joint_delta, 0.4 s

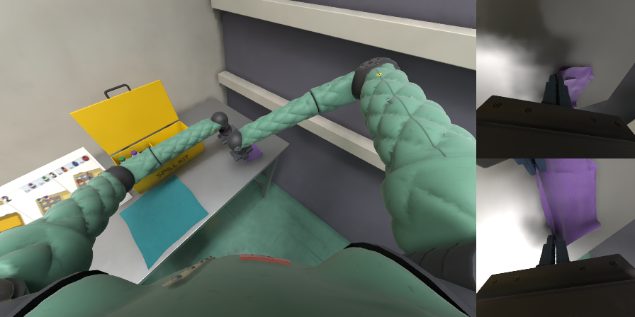R joints 89 26 -125 109 -121 72 -111, 689 -95 41, 26 -25 -93, 39 -85 34, 5. L joints 49 23 -65 89 -118 75 81, 795 -45 42, 5 -36 -93, 43 -83 34, 4. Torso joints 801. Base. Head -5 52. Camera 142 -5 752, 61 -6 -79, -9 -100 0

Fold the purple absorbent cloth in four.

R486467495490487529528499 L475526509518502464481496 T501 B500500500
